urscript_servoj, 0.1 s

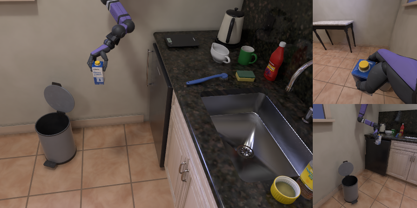R joints 67 -28 107 71 -36 68, -147 -268 969, -6 -63 -78, -99 12 -2, 49, tips 15 14 122, 20 78 123, 3 78 123, -13 78 120, -28 73 108. Torso joints 514. Camera -88 -1477 1757, 17 74 -65, 98 -18 5
servoj([1.1632, -0.4847, 1.8602, 1.2439, -0.6312, 1.1850])
rq_move(121)
set_thumb([0.015, 0.014, 0.122])
set_index([0.020, 0.078, 0.123])
set_middle([0.003, 0.078, 0.123])
set_ring([-0.013, 0.078, 0.120])
set_little([-0.028, 0.073, 0.108])
set_torso([0.514])

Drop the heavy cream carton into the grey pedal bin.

servoj([1.1638, -0.4850, 1.8619, 1.2438, -0.6316, 1.1838])
rq_move(161)
set_thumb([0.016, 0.038, 0.116])
set_index([0.020, 0.065, 0.122])
set_middle([0.004, 0.067, 0.121])
set_ring([-0.012, 0.073, 0.119])
set_torso([0.488])
